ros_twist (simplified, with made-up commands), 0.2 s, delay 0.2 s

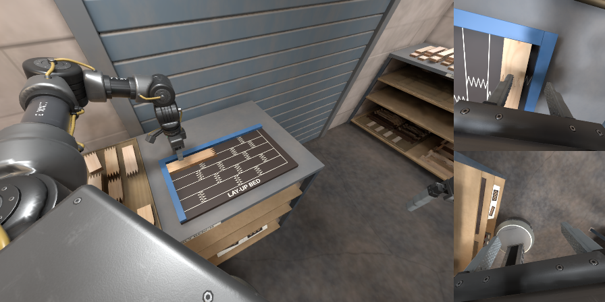R 505 -330 231, 0 0 -100, 0 -100 0, 110. L 456 460 75, -2 1 -100, 56 83 0, 58. Base. Head 29 49. Camera 119 39 649, 58 32 -75, 48 -88 0

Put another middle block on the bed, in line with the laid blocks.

right_twist: {linear: {x: 0.000, y: 0.000, z: 0.000}, angular: {x: 0.00, y: 0.00, z: 0.00}}
right_gripper: {position: 0.110}
left_twist: {linear: {x: -0.154, y: 0.181, z: 0.003}, angular: {x: 0.03, y: 0.05, z: -0.05}}
left_gripper: {position: 0.058}
cmd_vel: {linear: {x: 0.000, y: 0.000}, angular: {z: 0.00}}
head: {pan: 0.00, tilt: 0.00}
